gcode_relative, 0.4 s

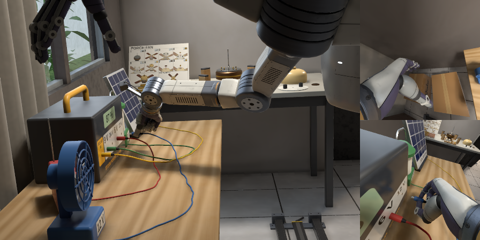R 241 -885 64, 34 -25 -90, -59 -81 0, 2, tips 18 34 107, 19 56 108, 6 46 63, -10 43 55, -22 42 50. L 610 -122 437, 0 0 -100, -100 0 0, 96, tips 15 12 123, 21 -106 124, 4 -106 125, -13 -107 122, -28 -104 102. Base. Camera 815 651 502, -42 -88 -23, -89 45 -7

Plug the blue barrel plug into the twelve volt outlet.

T1 G91 G1 X14.2 Y-11.0 Z-0.2 A1.2 B1.3 C0.0 S0.0
